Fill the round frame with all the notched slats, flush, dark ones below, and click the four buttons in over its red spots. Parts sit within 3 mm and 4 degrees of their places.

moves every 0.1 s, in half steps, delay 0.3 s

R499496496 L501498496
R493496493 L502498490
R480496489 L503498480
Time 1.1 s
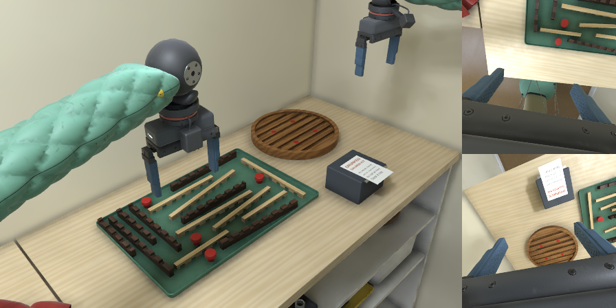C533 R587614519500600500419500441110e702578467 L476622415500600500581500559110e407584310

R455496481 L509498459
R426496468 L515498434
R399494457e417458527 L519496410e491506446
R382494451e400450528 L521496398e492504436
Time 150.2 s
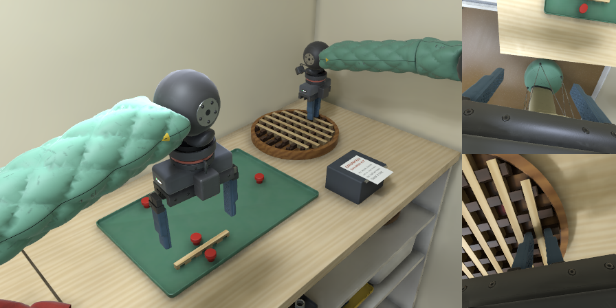C533 R563685587500600500573500569019e644603491 L483622383500600500581500559110e404585287

R442478408500472500500e496484497
R432490392500468500500e494490499
R431496388500468500500e488490500
R433496390500468500500e482494501
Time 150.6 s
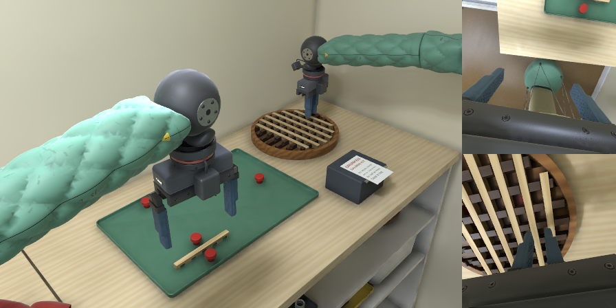C533 R558678580500600500568500574019e647598491 L483622383500600500581500559110e404585287

R431496386498466500500e473494502
R431496388498466500500e469494501
R429496385498466500500e463494502
R429498387500468500500e457498503
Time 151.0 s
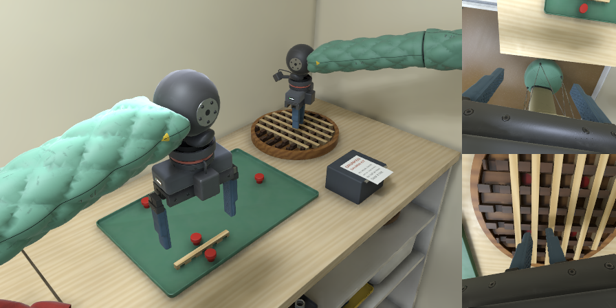C533 R543678556500600501547499588023e649593489 L483622383500600500581500559110e404585287

R429498385500468500500e453496503
R431496388500466500500e447500504
R431496388498466502500e443498503
R433498390498468502500
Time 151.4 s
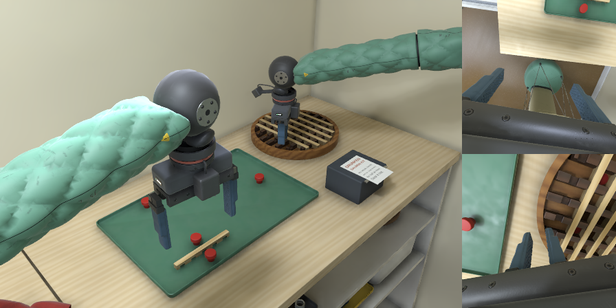C533 R530677536500600501527499596023e645591489 L483622383500600500581500559110e404585287

R433498388498468500500
R435496390500468500500
R433496388500466500500e423500498
R433496388500466500500e420498495
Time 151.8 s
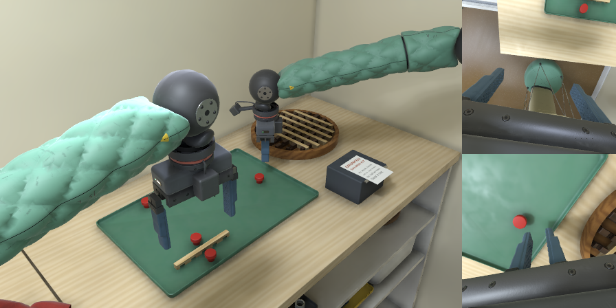C533 R516677513499600500504500600023e637589489 L483622383500600500581500559110e404585287

R435498390500468500500e416498493
R434498392498468500500e414506492
R431496388498466500500e409508489
R433496390500468502500e409506485
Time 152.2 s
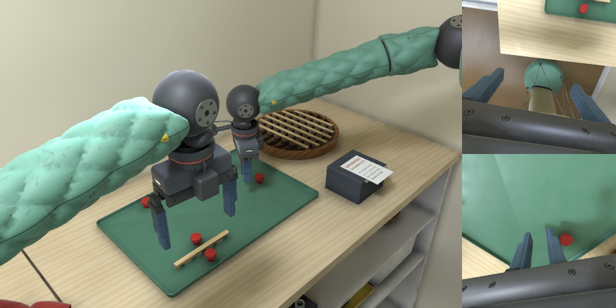C533 R502677491500600501480499598023e624587489 L483622383500600500581500559110e404585287

R435498390500468502500e406504481
R435496390500468502500
R434496392500468500500
R444500406500472500500
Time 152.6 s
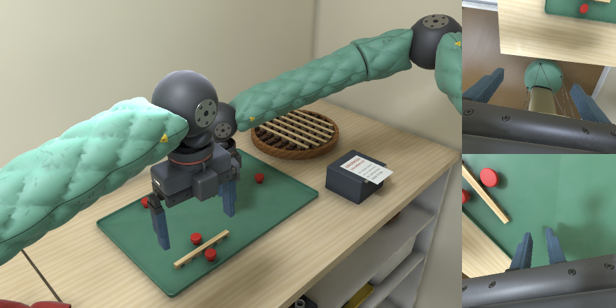C533 R488677468500600500459500591023e608586486 L483622383500600500581500559110e404585287

R451502415498474500500
R468506444498482502500
R483510467500490502500
R496510487
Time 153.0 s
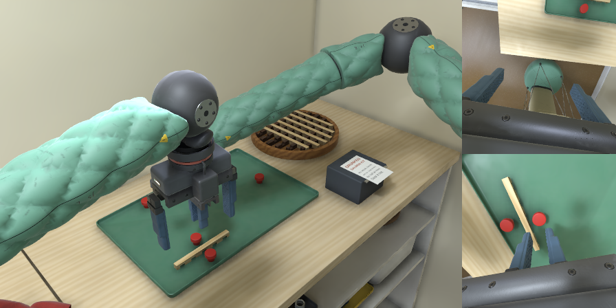C533 R474678447500600501439500579023e590586481 L483622383500600500581500559110e404585287

R501502496500498500500
R502498498
hold
hold
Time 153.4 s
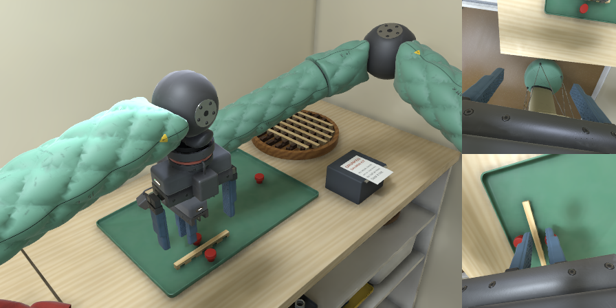C533 R469680439500600500433500574023e584588479 L483622383500600500581500559110e404585288

hold
R504498501
R506498503e494504499
R505498505
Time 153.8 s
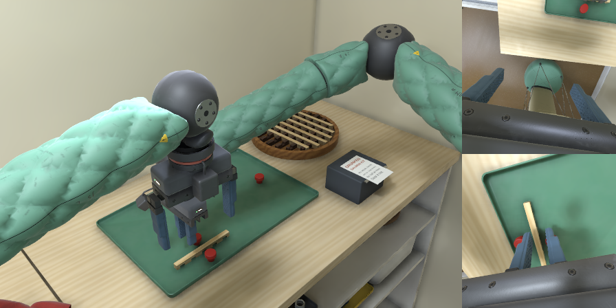C533 R469680438500600500432500573023e583588479 L483622383500600500581500559110e404585288

hold
R504498501
hold
hold
